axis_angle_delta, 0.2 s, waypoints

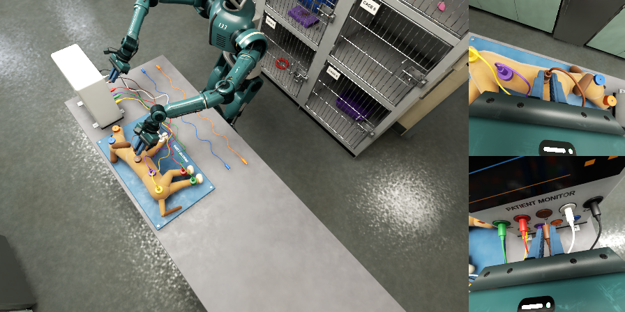R 703 -75 152, 70 10 -71, 15 -99 0, 13. L 747 400 172, 68 16 -71, 23 -97 0, 13. Base. Camera 733 1076 1266, -29 -36 -89, -86 51 7

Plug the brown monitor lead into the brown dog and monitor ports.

right position: 0.8 0.2 -0.8; rotation: 0.69 0.73 0.02 0.4; gripper: 0.0
left position: 0.8 0.3 -0.9; rotation: 0.53 -0.82 0.23 0.2; gripper: 0.0
base: 0.0 0.0 0.0
